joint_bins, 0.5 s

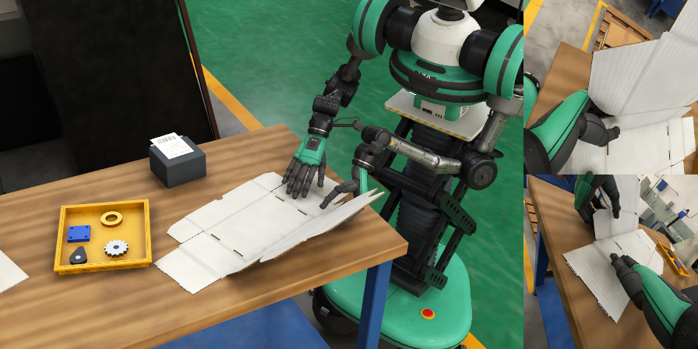R joints -3 23 -15 131 13 -74 11, 410 -141 833, 7 2 -100, 96 29 7, 30, tips 56 103 74, 27 143 96, 4 153 102, -18 145 97, -40 124 84. L joints 22 -1 -33 106 -15 -88 152, 546 10 899, 75 -49 -44, -5 -71 71, 14, tips 15 -31 125, 21 -60 126, 4 -62 125, -12 -62 121, -28 -64 109. Torso joints 265. Base. Camera 1712 766 1973, -63 -53 -57, -65 76 2

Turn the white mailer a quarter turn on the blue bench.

128 128 128 128 128 128 128 40 128 128 128 128 128 128 128 128 128 128 128 128 128 128 128 128 128 128 128 128 128 128 3 128 121 128 128 127 128 128 132 128 128 135 128 127 135 128 128 128 128 128
